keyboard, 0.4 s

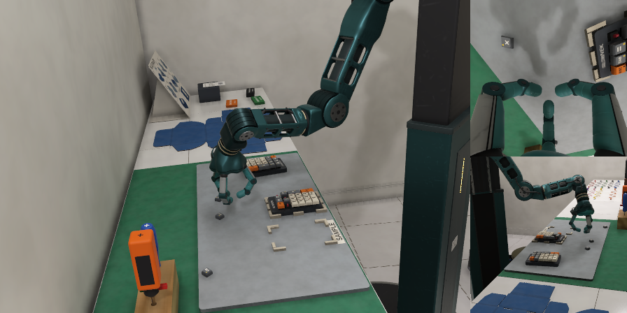R -64 603 1112, 1 100 0, 67 -1 -74, 24, tips 0 -21 136, 18 10 136, -17 10 137. Base. Camera 663, -4 39 92, 100 9 0

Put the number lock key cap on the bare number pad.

> a34 f10 s6 q1 middle -1 0 0
